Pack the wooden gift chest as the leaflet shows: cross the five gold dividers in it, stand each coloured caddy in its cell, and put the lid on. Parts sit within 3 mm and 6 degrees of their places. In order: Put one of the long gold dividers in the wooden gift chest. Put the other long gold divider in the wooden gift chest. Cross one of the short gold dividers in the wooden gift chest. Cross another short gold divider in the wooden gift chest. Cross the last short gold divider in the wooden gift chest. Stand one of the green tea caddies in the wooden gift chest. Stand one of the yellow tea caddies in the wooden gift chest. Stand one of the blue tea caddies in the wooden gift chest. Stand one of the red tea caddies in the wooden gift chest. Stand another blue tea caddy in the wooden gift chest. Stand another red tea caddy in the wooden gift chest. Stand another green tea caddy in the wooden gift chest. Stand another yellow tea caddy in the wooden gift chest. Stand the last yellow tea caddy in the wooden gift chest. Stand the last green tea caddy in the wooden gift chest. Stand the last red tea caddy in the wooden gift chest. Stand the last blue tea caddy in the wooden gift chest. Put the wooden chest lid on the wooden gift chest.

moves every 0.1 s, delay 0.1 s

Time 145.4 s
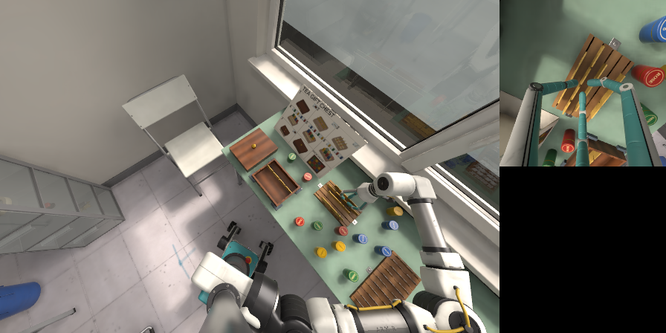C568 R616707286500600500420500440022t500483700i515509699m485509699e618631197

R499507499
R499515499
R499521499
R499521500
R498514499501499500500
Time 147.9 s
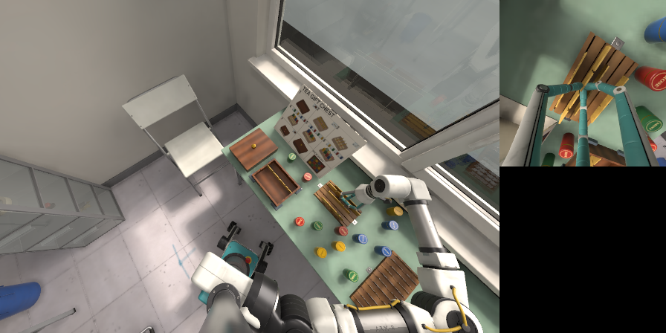C568 R615707286500600500421500439000t500495699i503505699m496504698e618631196

R457466510
R442481512
R435491514
R432496514e493491528
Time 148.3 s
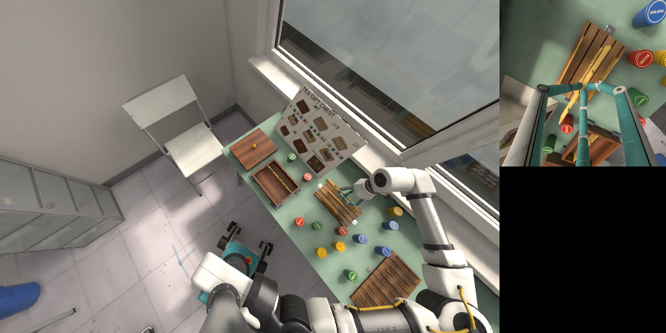C568 R602696289500600500421500439000t500495699i503505699m496504698e616625202

R431499514e491491533
R431499514i472479483m527480484e490492534
R431499514500500501500e489492534
R432499514501500502500
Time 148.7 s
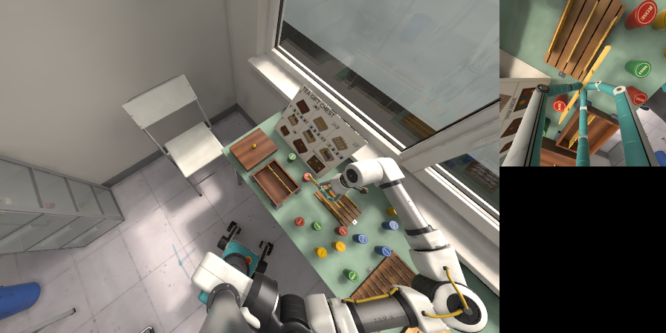C568 R579696294501600500421501439000t500495699i503504699m496504698e613622213

R432498514
R432499514502500502500
R432499514502500502500
R432499514502500503500e479494538
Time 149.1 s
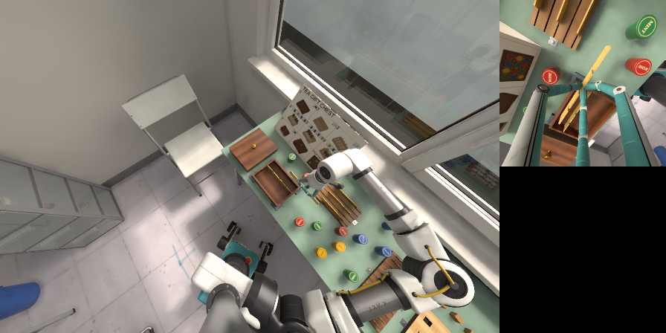C568 R556696299499600501421500439000t500495699i503504699m496504698e607619227

R433499514
R435503513501500503500i473478483
R440509512502500502500
R457517508502500502500
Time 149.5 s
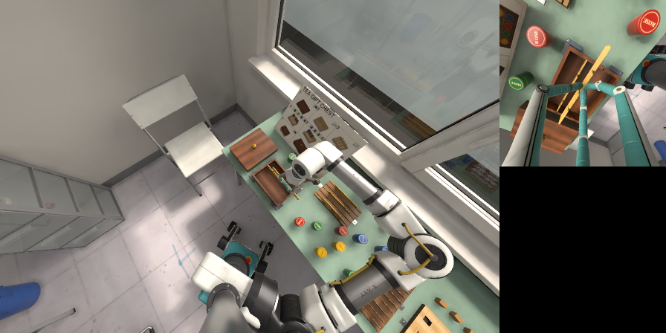C568 R534697304497600503421499439000t500495699i503504699m496504698e598617241

R474520505502500502500
R489516501
hold
hold
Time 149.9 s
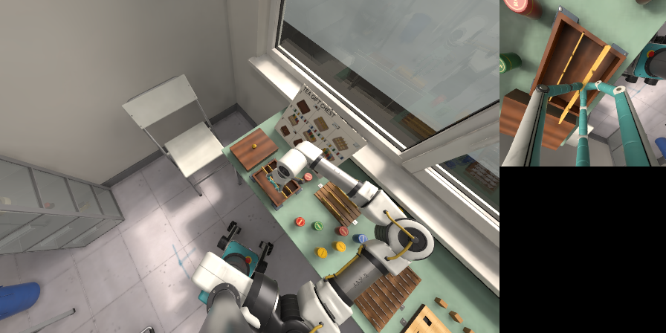C568 R526703305495600504421498439000t500495699i503504699m496504698e596620244

hold
R499500500
R499502500
R499504500501499501500
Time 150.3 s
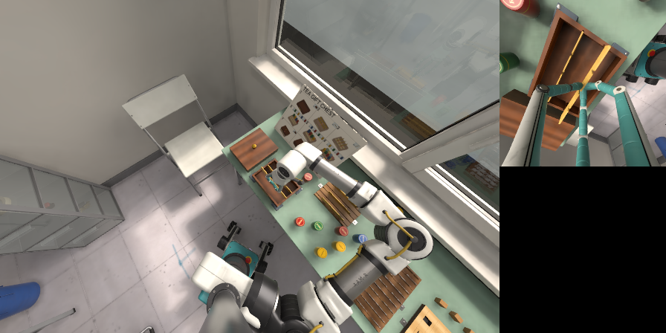C568 R526703305494600505421498439000t500495699i503504699m496504698e597620245

R499505500t501526488i474477483m526479484
R499506500
R499506499500499500500
R499506499
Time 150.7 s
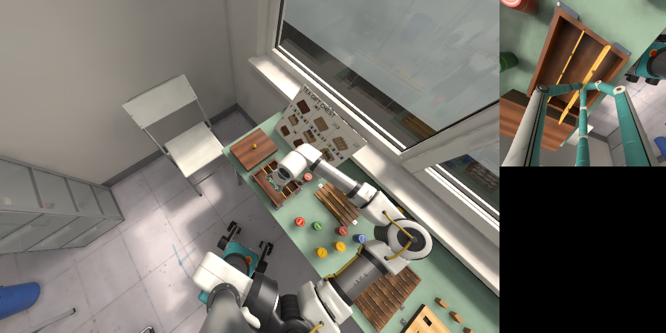C568 R526705306493600505421498439000t500494699i504504699m496504698e597622244

R499506499
R499504499
R500502499
R500501499t501526488m525480485
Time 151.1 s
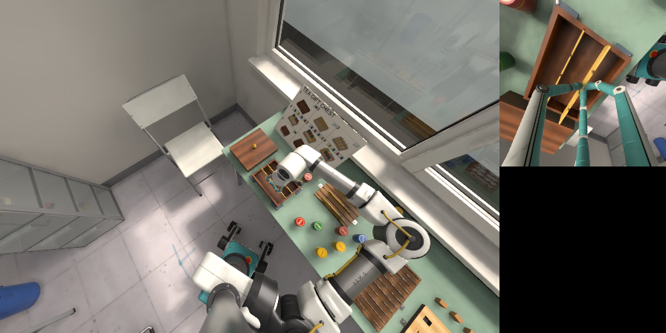C568 R526708305493600505422498438000t500494699i504504699m496504698e597623244

R499501499499500499500
R498502500498500498500
R498502501497500497500
R498503501496500497500
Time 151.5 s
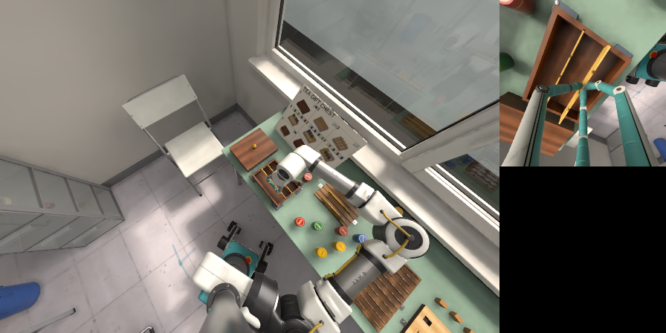C568 R526709305495600504422498438000t500494699i504504699m496504698e596623246

R498502501496500497500
R497502501
hold
R499500499500500499500
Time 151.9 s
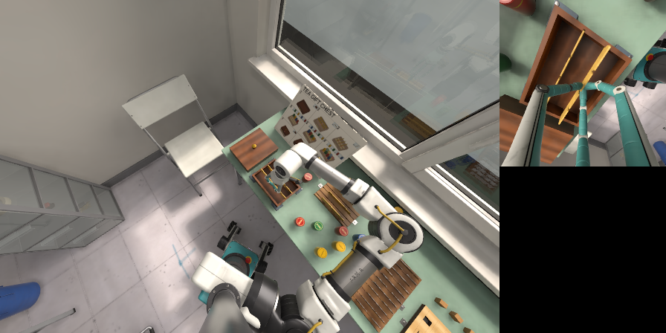C568 R526710305497600500422498438000t500494699i504504699m496504698e594623248

R499499499
hold
Rt501527488m524480486
R499500500
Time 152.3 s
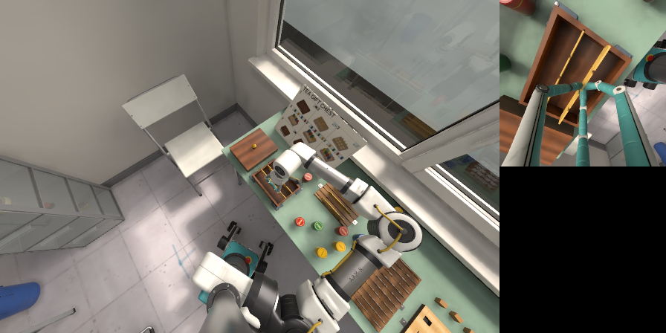C568 R526710305498600500422498438000t500494699i504504699m496504698e594623249

R499502500
R499504500e500502501
R499505500e500502501
R499505500t501527488e500502501
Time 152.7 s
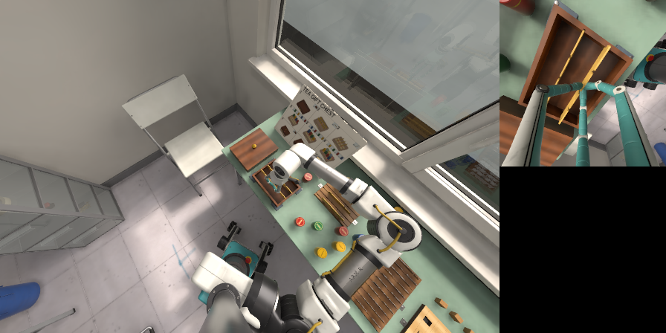C568 R526711305498600500422498438000t500494699i504504699m496504698e594622248

R498505500t501527488m523480486
R498506499t501527488
R499506499t501527488
R499506499t501527487
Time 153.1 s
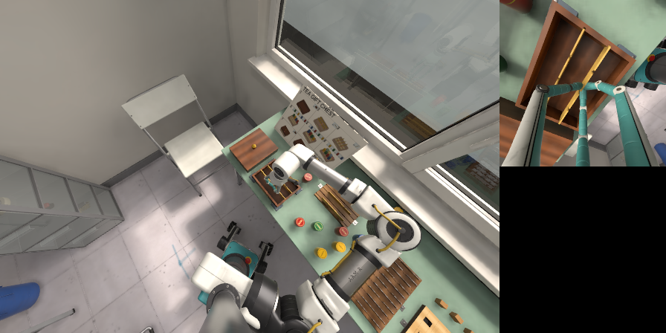C568 R526713305498600500422498438000t500494699i503504699m496504698e594623249

R499506500t501527488
R499505500t501527488i474477483
Rt501527488
Rt501527487
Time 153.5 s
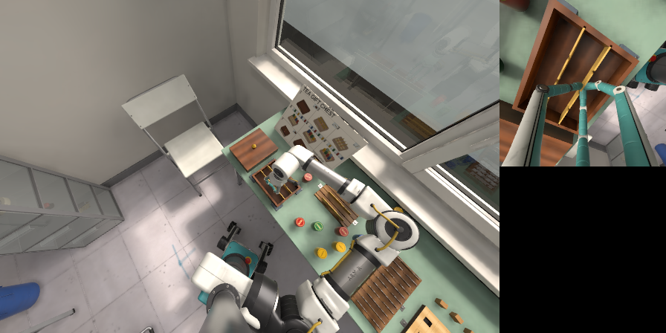C568 R526715305498600500422498438000t500494699i503504699m496504698e594624249

Rt501527488
Rt501527488m522480487
Rt501527488
Rt501522490i479482487m518484490
Rt500508497i492493496m507494497
Rt500499500i501500500m499500500
Rt500499500i501500500m499500500
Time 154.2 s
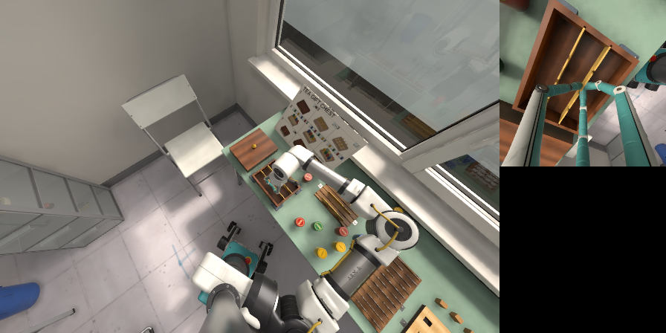C568 R526715305498600500422498438002t500492699i505505699m494505699e594624249

Rt500499500i501500500m499500500
Rt500499500i502500500m498501500
Rt500496500i505502500m495502500
Rt500494500i507502500m494502500
Rt500496500
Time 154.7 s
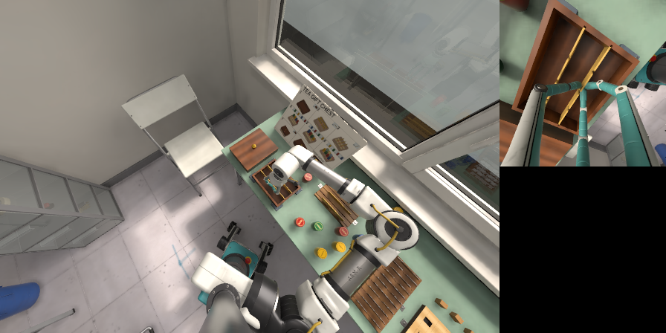C568 R526715305498600500422498438010t500489699i509507699m490507699e594624249

hold
R499498499
R498489499500500499500
R499477499500500498500m500500501
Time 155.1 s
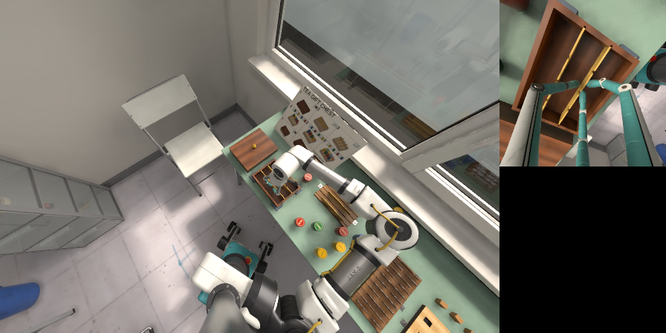C568 R526715305498600500422498438016t500486699i512508699m487508699e594624249

R503462498
R511454495t500496500i503501500m497501500
R527460488
R542474481m498501500
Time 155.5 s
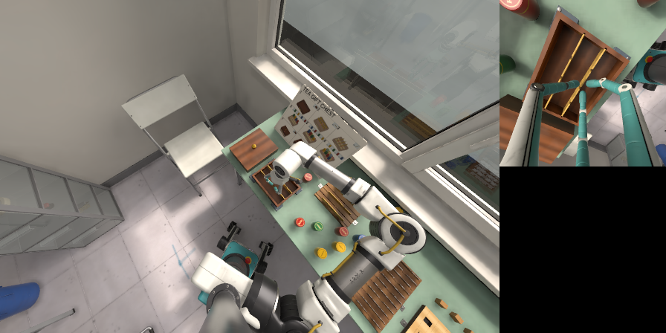C568 R528703304500600500421500438020t500483699i514508699m486508699e596618244

R553487477500501500500e532501454
R558494475e532504450
R559498475e530507449
R560499475e528510448
